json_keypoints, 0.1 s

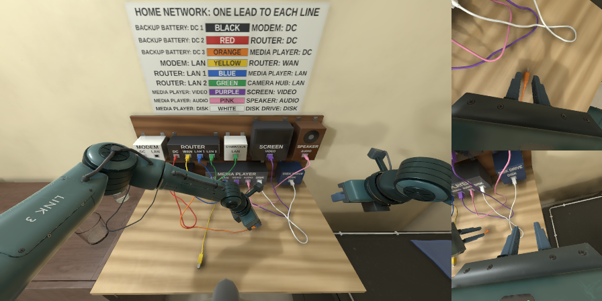R 422 -342 217, 50 0 -86, 0 -100 0, 30. L 458 -111 45, 15 -47 -87, -94 -33 2, 23. Base. Head 0 34. Camera 118 0 593, 83 0 -56, 0 -100 0
{"right": {"points": [361.8, -342.7, 320.7, 422.3, -317.4, 217.1, 422.5, -367.4, 217.1]}, "left": {"points": [439.8, -54.2, 149.4, 437.8, -117.9, 45.5, 478.3, -103.6, 44.9]}, "base": [0.0, 0.0, 0.000], "head": [0.001, 0.598]}

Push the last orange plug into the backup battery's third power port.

{"left": {"points": [437.6, -57.7, 138.7, 436.6, -121.4, 34.8, 476.8, -106.5, 34.1]}}
